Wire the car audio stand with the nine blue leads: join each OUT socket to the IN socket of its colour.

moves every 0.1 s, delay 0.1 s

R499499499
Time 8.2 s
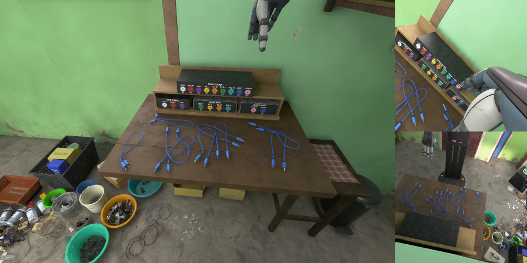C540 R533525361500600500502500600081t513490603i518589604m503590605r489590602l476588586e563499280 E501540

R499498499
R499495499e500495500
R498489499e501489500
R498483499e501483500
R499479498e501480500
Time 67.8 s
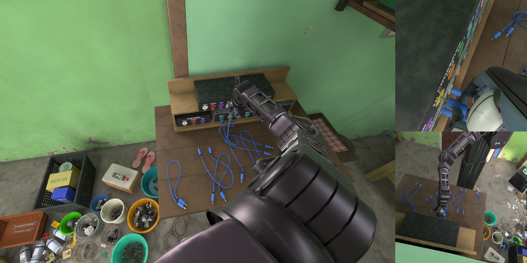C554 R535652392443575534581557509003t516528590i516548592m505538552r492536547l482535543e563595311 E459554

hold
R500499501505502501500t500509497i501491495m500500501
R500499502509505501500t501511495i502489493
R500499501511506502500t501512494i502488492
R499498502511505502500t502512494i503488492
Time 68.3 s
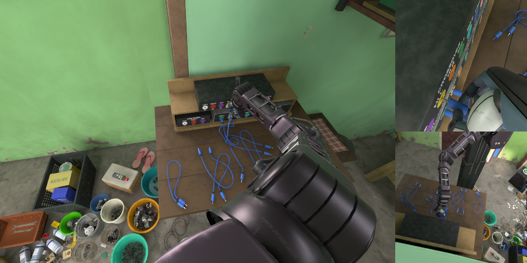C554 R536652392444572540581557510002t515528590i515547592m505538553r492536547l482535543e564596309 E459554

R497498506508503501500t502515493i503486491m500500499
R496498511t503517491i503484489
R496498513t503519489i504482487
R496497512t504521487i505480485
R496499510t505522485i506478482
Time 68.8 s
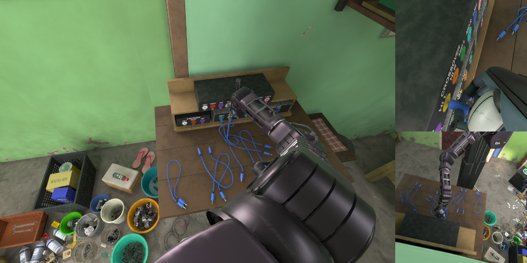C554 R535652396445567550581557512001t514529590i515548591m505538552r492536547l482535543e563598308 E459554

R497499507t504522485
R499499502
R500500497
R500500496
hold
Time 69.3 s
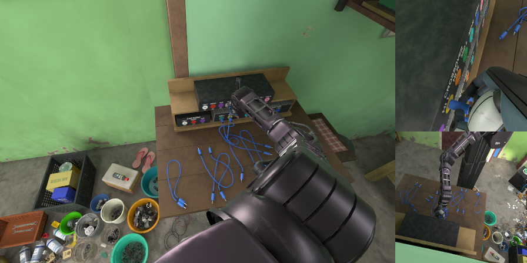C554 R536652395445567550581557512001t514529590i515547591m505538552r492536547l482535543e564598307 E459554

Rt504520487i505480485
Rt503516489i504483488r500501499
Rt502513492i503486491
Rt500507496i501492496
Rt499500500i500499500r500499501
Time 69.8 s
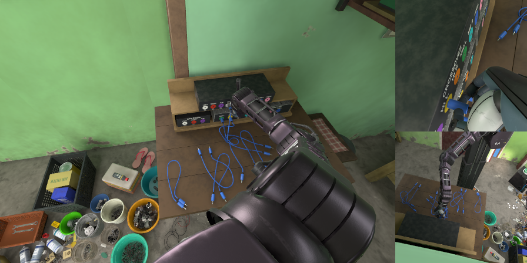C554 R535652395445567550581557512002t515528590i515548592m505538552r492537546l482535543e563598307 E459554

Rt500498500i500502500
Rt500497500i500504500
Rt500494501i499507499m500499502r500500501l500500501
Rt500495500i499507499m500499505r500500503l501498502
Rt500498500i499504500m500500506r500499503l500498504
Rm500500505r500498505l500499503
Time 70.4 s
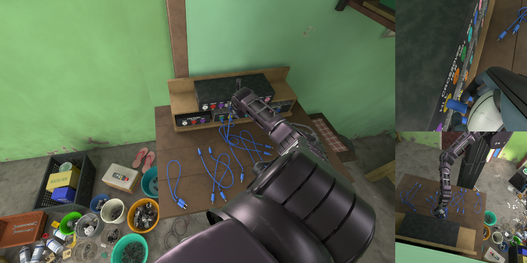C554 R535652395445567550581557512012t514522591i514556591m505537556r492535549l482534544e564598307 E459554

Rt500501500m500500505r500499504
Rr500499504l500500501
Rm500499503r500500502l500500501
Rm500500503r500500502l500500501
R503495495l500500501
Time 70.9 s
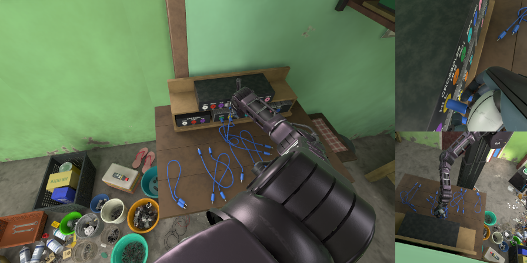C554 R536652395445567550581557512011t514523591i514556592m505536561r492534554l482533547e564598307 E459554

R508486486500498500500m500501503l501500503e522488492
R510481474500493499500m500500501
R506482459501486498500
R495491451501480496500m500500499
R480501449502476494500
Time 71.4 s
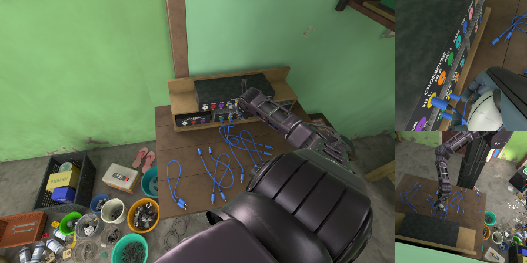C554 R538646382441568543580555523011t514523591i514556592m505536563r492534556l482533550e579591297 E459554

R468509451503474492500
R462513454504474492500e507501486
R462514456505473492500e504502491
R464514459505472493500e502502493
R466513462505470494500e502500497
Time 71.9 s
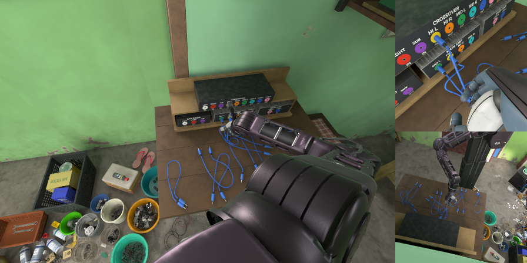C554 R522651358436575520567542561011t514523591i514556592m506537562r492534556l482533550e583592290 E459554

R468512465506467495500e502496502
R471512469506465496500e502492507
R473510472505465497500e501489512
R475509475505465498500e499487518
R477509477505464499500
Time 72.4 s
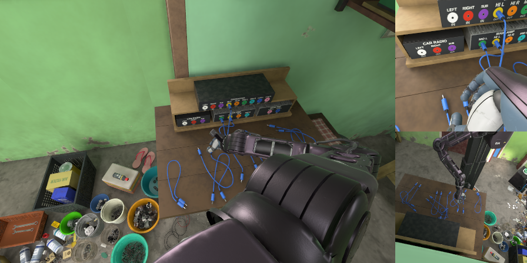C554 R507657341440579490524530592011t514523591i514556592m506537562r492534556l482533550e583589294 E459554

R478508479505464500500
R478507480504463501500
R479507480504463501500
R481506482504463501500
R484505485503467501500
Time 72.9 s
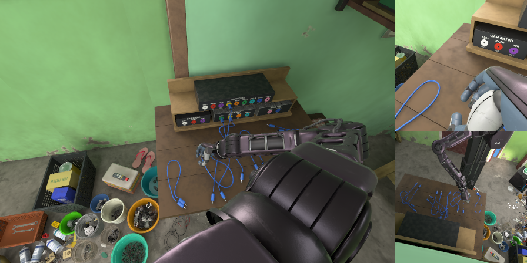C554 R498661330453581464469523592011t514523591i514556592m506537562r492534556l482533550e579584305 E459554

R487503489503473502500e479487527
R489502491502479502500e481489522
R490502491502480501500e480492520
R490503491502479501500e483499514
R488504488502476501500e486510505
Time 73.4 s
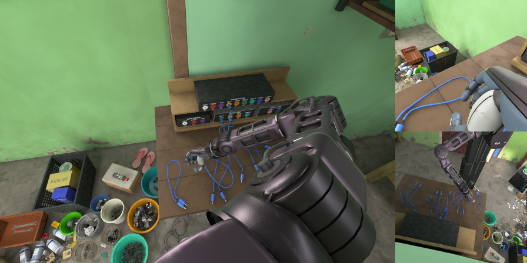C554 R492663323473582450427517567011t514523591i514556592m506537562r492534556l482533550e567579319 E459554

R487503486501474502500
R485504484501470503500
R484505483501466504500
R482506482501464504500
R482506482501463503500
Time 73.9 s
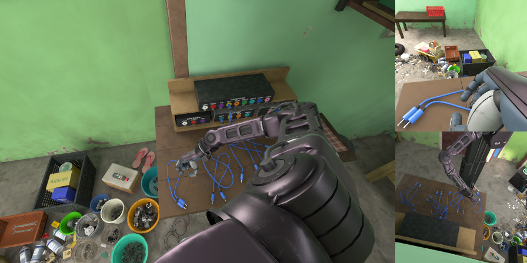C554 R485666316497582444403511522011t514523591i514556592m506537562r492534556l482533550e557589319 E459554

R482507482501463503500
R483508482500463504500e457516505
R483509481500463504500
R483509481499463503500
R484511481499465503500
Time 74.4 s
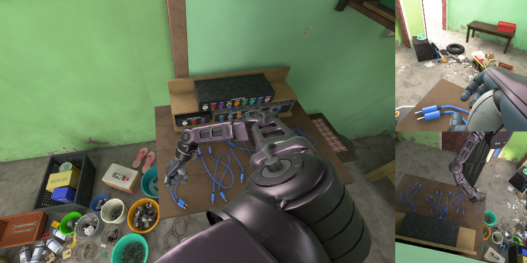C554 R478670307526584452409505458011t514523591i514556592m506537562r492534556l482533550e535598321 E459554

R485512482499467503500e449510495
R488513485499473502500e453505495
R491514490499480501500e460503494
R495511494499488500500e474502494
R498505497500495500500e489501497
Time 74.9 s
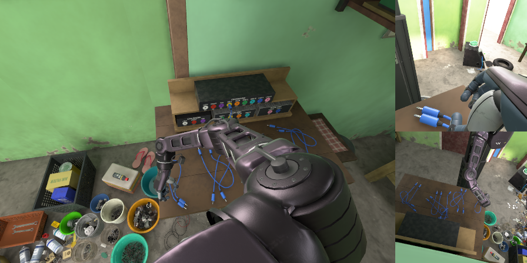C554 R473677301543584466439500421011t514523591i514556592m506537562r492534556l482533550e514601318 E459554

hold
hold
hold
hold
R508500492502500502500
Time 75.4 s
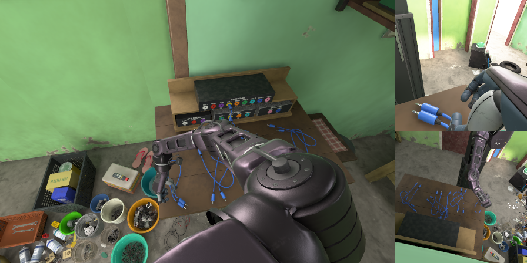C554 R472677300544584467440500420011t514523591i514556592m506537562r492534556l482533550e513601318 E459554

R517501486503500504500
R524501481504500506500
R524502481505500506500
R522504481505500506500
R519508483504500505500
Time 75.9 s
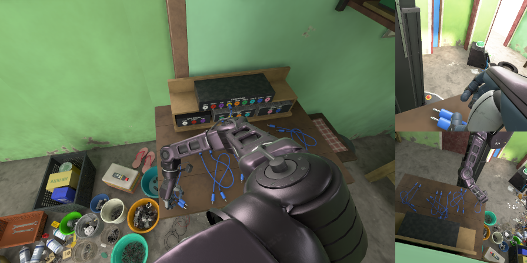C554 R481678293537589473440501420011t514523591i514556592m506537562r492534556l482533550e529600320 E459554

R514513488502500504500
R506517494
R497514501
R490507505
R488503508
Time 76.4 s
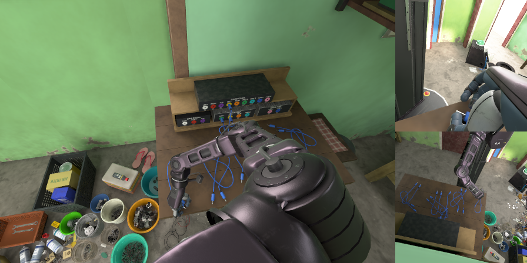C554 R485685290533591475440500420011t515523591i514556592m506537562r492534556l482533550e531603317 E459554

R489502507
R490502507
R491502505t498500501e489499501
R495502503
Rt497500501
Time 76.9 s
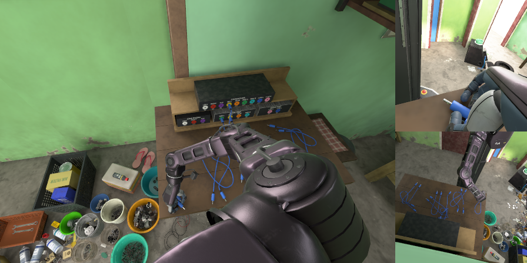C554 R480686294533591476440500420010t516524590i514556592m506537562r492534556l482533550e526603317 E459554

hold
hold
hold
Rt498499500
Ri500499500
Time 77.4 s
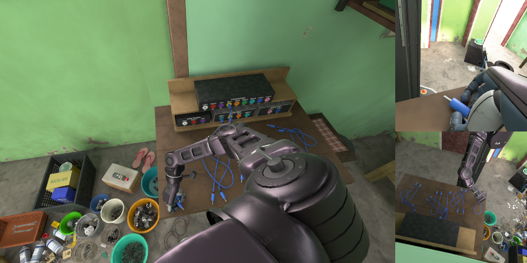C554 R480686294533591476440500420010t515524591i514556591m506537562r492534556l482533550e526603317 E459554

R497500500
R495500501t498499500
hold
hold
hold
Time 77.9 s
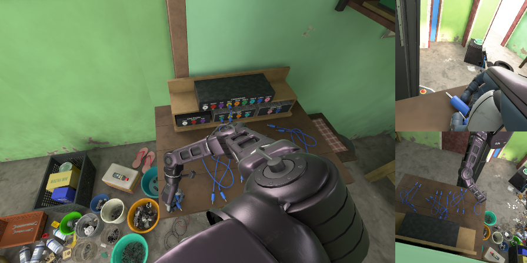C554 R479686294533591475440500420010t514523590i514555591m506537562r492534556l482533550e525603317 E459554

Rt499500501
hold
hold
R500501499t500504500i500495500
Rt501505500
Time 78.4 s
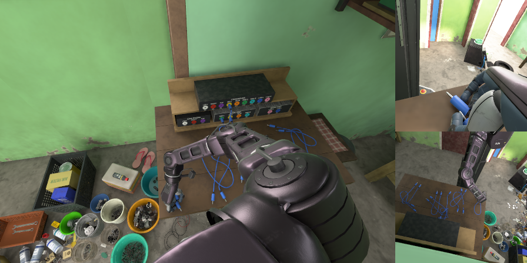C554 R479686294533591476440500420010t514523590i515555591m506537562r492534556l482533550e525603317 E459554

Ri501495500
Rt500502499i500498499
Rt500506497i501494496m500500498r500500498l500500498
Rt501511494i502489493m500500497
Rt501512494r500500497l500500498
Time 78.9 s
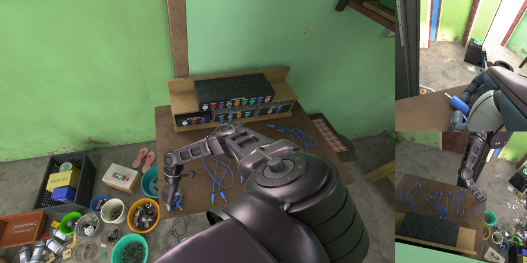C554 R479686294533591476440500420004t515527590i515550590m506537561r492534555l482533549e525603317 E459554

Rt501511495i502491496m500500497l500500498
Rt500507498i501494498r500500498
R499500499t500503500i500497500m500500497r500500498l501500498
Rt500504499i500495499m500500497r500500498
Rt500505498i501494498r500500498l500500498
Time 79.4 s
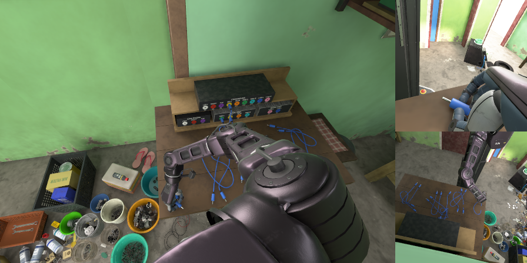C554 R479686294533591475440500420001t515529589i515549591m506537557r492534551l483533546e525603317 E459554

Rt501507497i502493496m500500498r500500498l500500498
Rt501509496i502492495m500500498r500500498
R500497500501501500500t501510495i501491494m500501498l500501498
R500489501501503500500i501490494r499501499
R500482505501509499500t501510496i501490495
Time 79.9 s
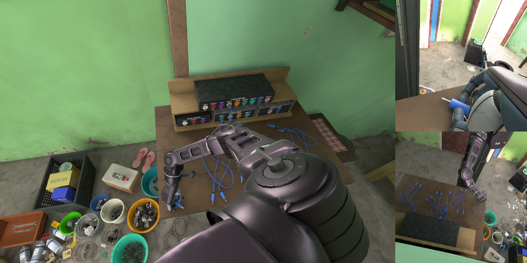C554 R479685295533591476440500420001t515529589i515548591m506537553r492534549l482534544e527602318 E459554

R501479510502517498500t501506498i501494498r500501499l500501499
R502480515503525497500t500505498i500495498r500501499
R503484518503529497500t501505498
R502487520502532496500r500501499
R502489520502533496500
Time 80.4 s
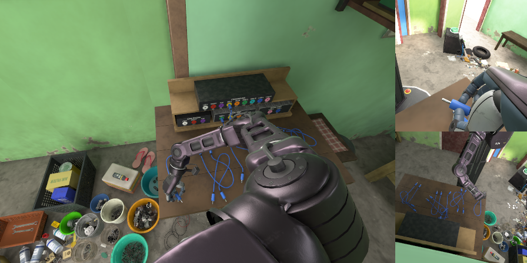C554 R480676301526591469415506448002t514529590i515548591m506538553r492535547l482535543e540595322 E459554

R502491520502533496500e523484504
R503493519501532495500
R502494520501532495500
R502494520500533495500
R502494520500533495500
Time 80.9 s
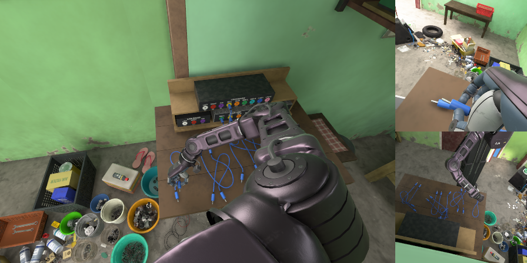C554 R480672312512591460401515503002t514529590i515548591m506538553r492536547l482535542e550588323 E459554

R503495519499533495500
R502496519498533495500t501506498i501494497
R502496519498533496500t501505498i501495497
R502497519498533496500
R503497520497534496500
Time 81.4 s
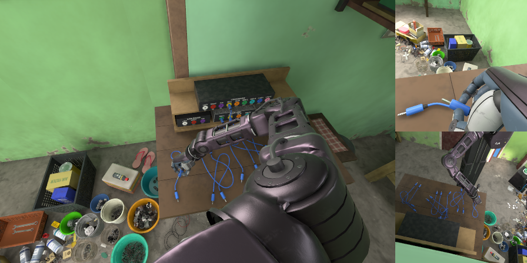C554 R481670322495589455420523556002t514529590i515548591m506538553r492536547l482535542e557586321 E459554

R503498520496533496500
R503498520496533497500
R503498519496533497500t501507497i501494497
R503498519496534498500t501505498i501495498
R502499518496533498500t501506498i501494497
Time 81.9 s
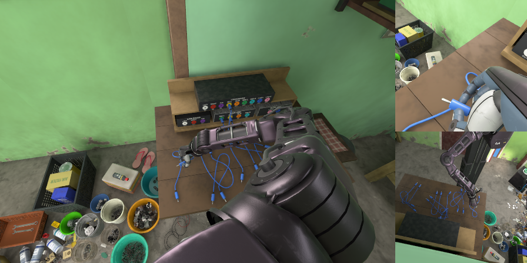C554 R483668333474587458465532588002t514529590i515548591m506538553r492536547l482535542e560590317 E459554

R502500518495533499500e498508496
R503500518495533499500t501507497i501493496e497507497
R503500519495533500500t501506498i501494497r499501500e496508497
R502501518495533501500t501507497i501493496e494510496
R502501518496533501500t501509496i502492495
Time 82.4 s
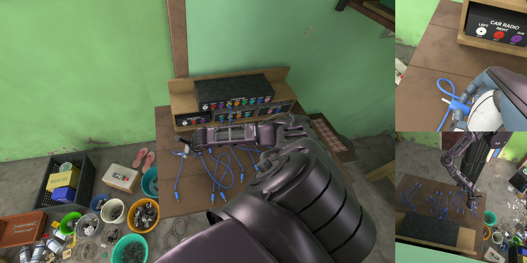C554 R484668343454584471519541589002t514529590i515548591m506538553r491536547l482535542e558594315 E459554

R502501517496532501500t501510495i502490494
R502501517496533502500t501511494
R502502518496533503500t502512494i502488493
R501502518497532503500
R501502518497532504500t502513493i502487492e485510498
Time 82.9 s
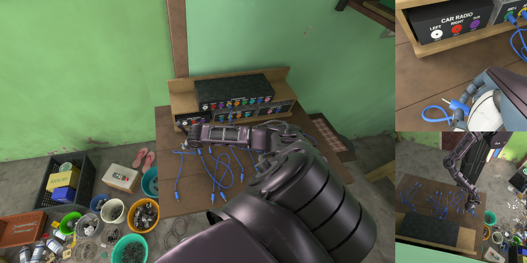C554 R485669353441580496562549562001t514529590i516548591m506538553r491536547l482535542e553600312 E459554

R500503519497533504500e483509499
R500504520498533504500
R500506521499532504500
R499509525499526504500
R496514531500517503500
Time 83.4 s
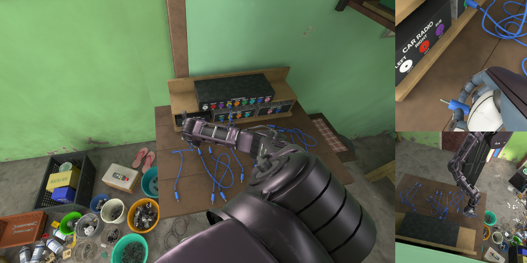C554 R485671365441576527581556517001t514529590i517548592m506538553r491536547l482535542e542606312 E459554

R494513532500508501500
R495508528
R496503519
hold
Rt502511494i500489493
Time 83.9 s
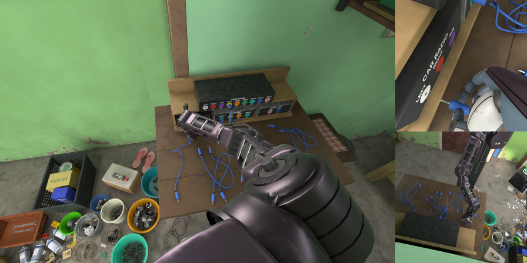C554 R484676379443576533581557508001t514529590i517548592m506538553r491536547l482535542e530605315 E459554

Rt502507497i499492496
Rt502506498i499494497
hold
Ri501494497
hold
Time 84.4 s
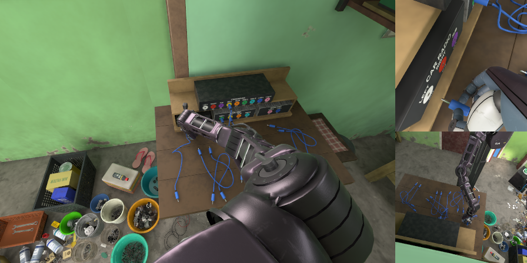C554 R484676379443576533582557508002t515529590i516548592m506538553r491536547l482535542e530605315 E459554

R500499500
R499500503502500500500
R498500506503500500500
R497500508503500500500
R497500508503500500500
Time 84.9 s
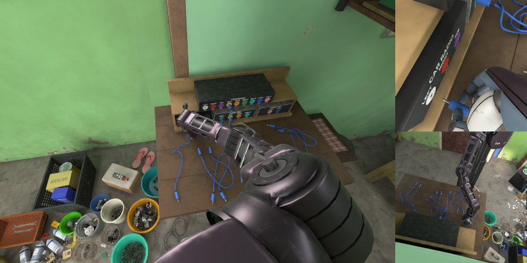C554 R483676381443575535582557510002t515529591i516548592m506538553r491536547l482535542e528605315 E459554

R498500505
R499499504
hold
R500497501
R500496501t502507497i501493496
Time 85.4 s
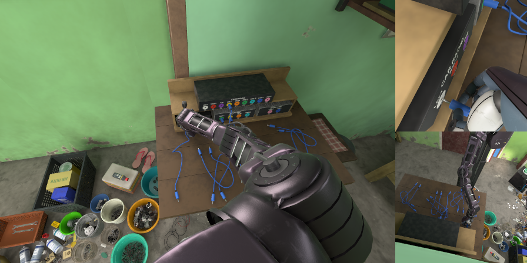C554 R483676383443574536581557511002t515529591i516548592m506538553r491536547l482535542e526605316 E459554

Rt502509496i502491495
R499498502t502510495i502490494
R498499503t502511494i502489493
Rt501510495i501490494
Rt501512494i502489493
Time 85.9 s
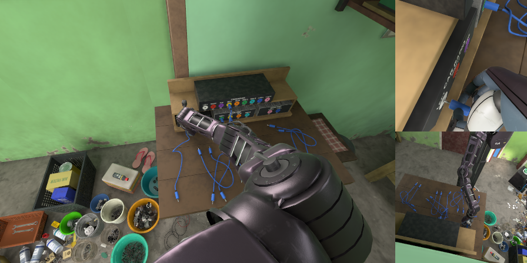C554 R482676384443574536582557511001t515529590i516548592m506538553r491536547l482535542e526604316 E459554

Rt501513493i502487492
hold
Rt502513493
R499499500502502501500t504520487i504481486
R499499501506504501500t504523484i504478483
R499499502509506501500t504524483i505478482
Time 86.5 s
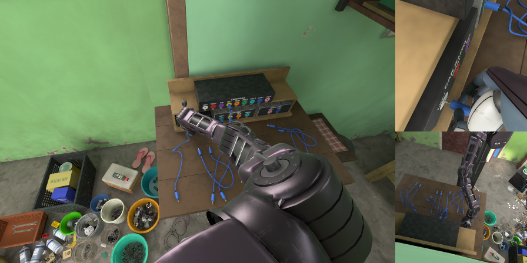C554 R483676384444574538581557511001t514529590i516548592m506538553r491536547l482535542e526604316 E459554

R499499502510507502500
R498498505508505502500
R498498508t504522485i505478483
R497497511t505523484i506477482
R497497513t506524482i506476480
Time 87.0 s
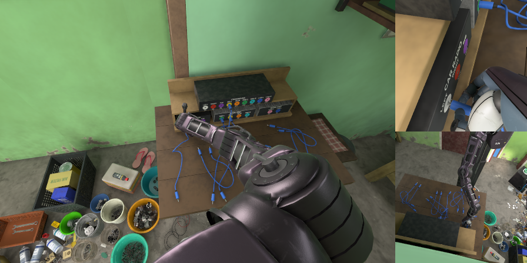C554 R482676386446567551581557511000t513530590i515549592m506538553r491536547l482535542e525606314 E459554

R497498512
hold
R498499505
R500500499e504505495
R501500497e506507493
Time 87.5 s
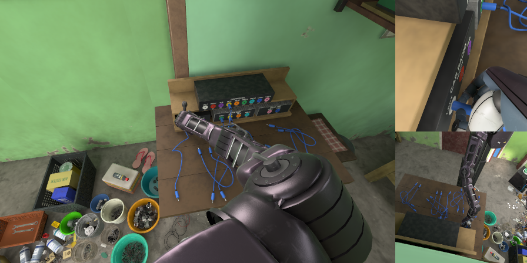C554 R482675389446567551581557511000t512531590i515549593m506538553r491536547l482535542e524606315 E459554

hold
hold
hold
Rt506521485i505478483m500500501r500500501l500500501
Rt504510494i503489492m500499504r500499503l501499503
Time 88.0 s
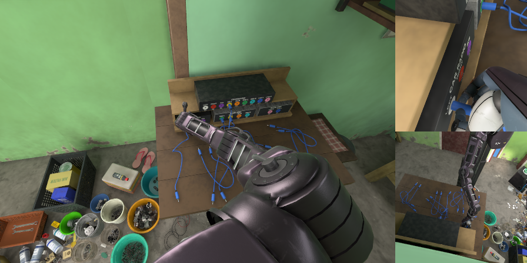C554 R482675387446567551581558511000t512530590i515549593m506538553r491536547l482535543e525607313 E459554

Rt502497500i500502498m500501506r500498506l501498506
Rt501493501i499507499m500499508r500498506l500499504
Rt501492502i499508500m500498504l500499503
Rt501493500m500499503r500499503l500500502
Rt501498499i500502500r500500502
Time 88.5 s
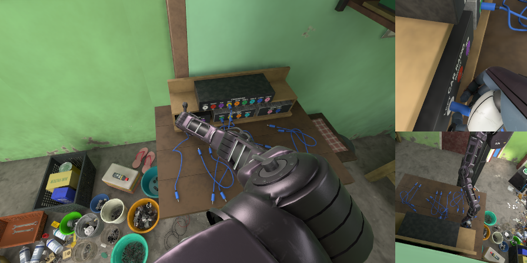C554 R483675387446567551581557511011t514522591i514556592m506536561r491534554l482533548e525607313 E459554

Rt500501499m499501502
Ri500499500l500500501
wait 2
Rr501500501
R503494493500499500500
R508485484500498500500e526509488
R516480472500494498500e540514478
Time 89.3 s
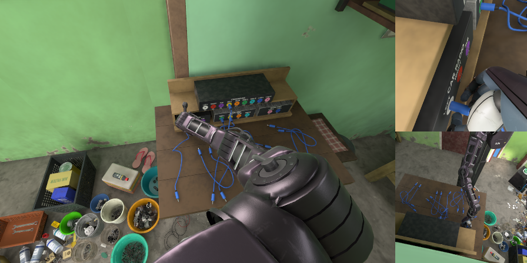C554 R484674385445567550581557512010t514523590i514556592m505537563r492534556l482533550e530609311 E459554

R523479460501490497500r499500500
R530484452502490492500
R535492450503493486500
R535500455503497483500e531505473
R528503464503499485500e513516461
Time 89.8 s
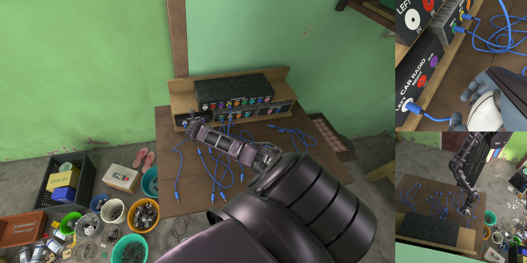C554 R497667364449573545586545524010t514523590i514556592m505537563r491534556l482533550e552612298 E459554

R523504471503500487500e487534435
R526507471503501485500e479534428
R532513466504501481500e483522437
R529517469505501479500e488511454
R519522479505501480500e483508469
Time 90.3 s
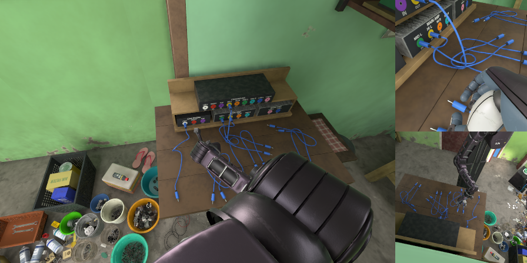C554 R512671349471582549595519526010t514523590i514556592m505537563r491534556l482533550e547624269 E459554

R508520489504501484500e480507483
R501512496e486504493
R499504498501500497500
hold
hold
